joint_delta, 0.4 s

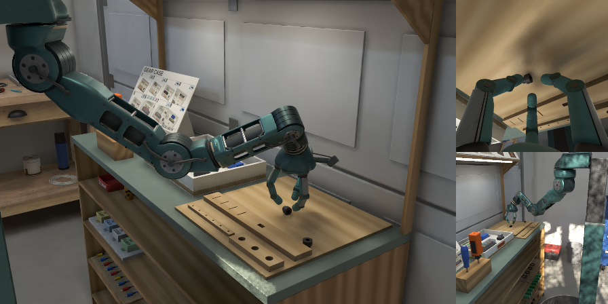R joints 36 47 67 39 -92 134, 575 -255 896, 2 14 -99, -93 -36 -7, 37, tips 0 -27 152, 23 13 153, -23 13 153. Torso joints 615. Base. Camera -148 -1057 1389, 52 79 -32, 83 -56 -1

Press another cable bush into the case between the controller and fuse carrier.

R486475511464537511499t500501500i498499500m501499500 B500500500
